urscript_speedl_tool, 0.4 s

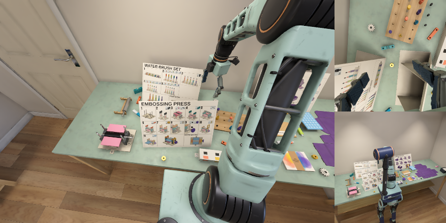R 242 492 538, 0 100 2, 33 2 -94, 120. Base. Head 6 53. Camera 756, 0 80 60, 100 0 0

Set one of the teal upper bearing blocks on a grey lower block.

speedl(in_tool([0.089, -0.002, 0.263, -0.04, 0.00, 0.16]), a=5)
rq_move(33)
set_base([0.000, 0.000, 0.000])
set_head([0.00, 0.00])
